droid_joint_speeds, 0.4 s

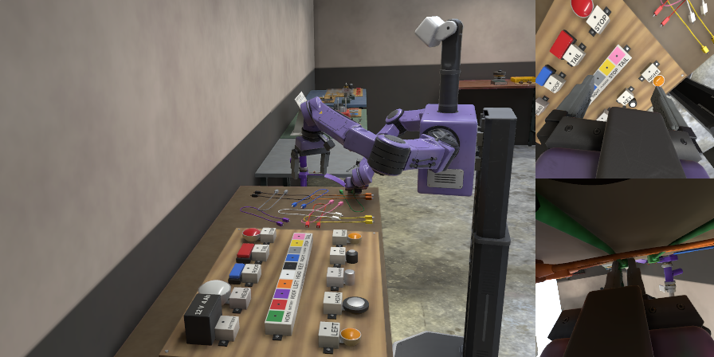R joints 79 54 60 117 -104 -132 11, 442 -365 19, 35 -76 -54, 91 41 0, 12. L joints 116 71 82 115 -40 -109 31, 464 267 281, 14 -15 -98, -75 -66 0, 94. Torso joints 747. Base. Camera 38 1803 749, 33 -90 -29, -94 -34 -4

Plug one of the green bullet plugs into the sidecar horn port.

[0.18, 0.22, 0.04, 0.28, 0.01, -0.02, 0.03, 1.00, 0.00, 0.00, 0.00, 0.01, 0.00, 0.00, 0.00, 0.00, 0.000, 0.000, 0.000, 0.000]
